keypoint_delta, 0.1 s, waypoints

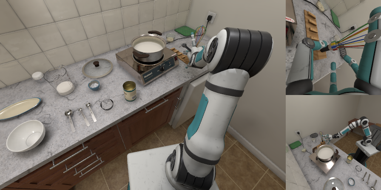R 362 505 786, 26 34 90, 96 -11 -24, 66, tips 0 -41 146, 112 -36 130, 24 33 146, -24 33 147, -113 -37 129. Base. Camera 642, 0 79 62, 100 0 0

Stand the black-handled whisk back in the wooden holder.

R494487478487503503511500497t500492500i500500500m505507500r496506500l500500500 B500500500
